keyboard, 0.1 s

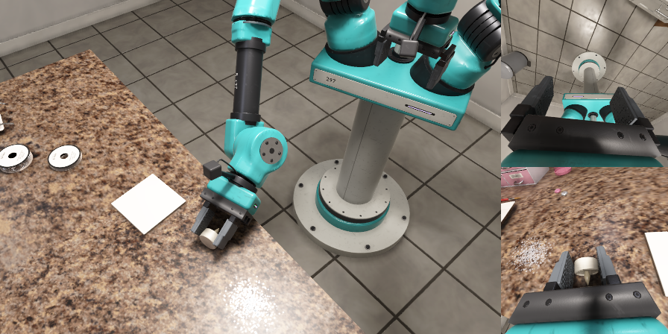R -70 646 389, -50 41 -76, -84 0 55, 39. L 290 440 619, 0 100 0, -77 0 64, 94. Camera 680, 1 76 65, 100 -1 0

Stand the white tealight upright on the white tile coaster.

R> r1 x3
